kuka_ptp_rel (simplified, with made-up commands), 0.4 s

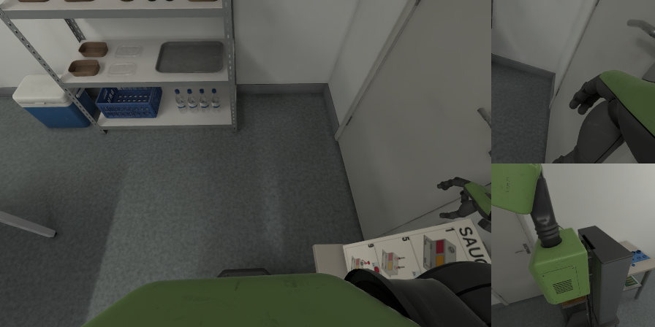R joints -41 73 71 14 93, 343 -599 102, 22 14 -97, 94 -31 16, 72, tips 15 3 124, 24 91 126, 7 91 125, -10 40 66. Torso joints 799. Base. Camera 116 -4 757, 50 -2 -87, -4 -100 0

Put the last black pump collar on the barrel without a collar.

PTP_REL {A1 -7.71, A2 1.73, A3 -6.76, A4 9.46, A5 -8.43}
GRIP(72.1)
SET_torso({t1 -1.4})
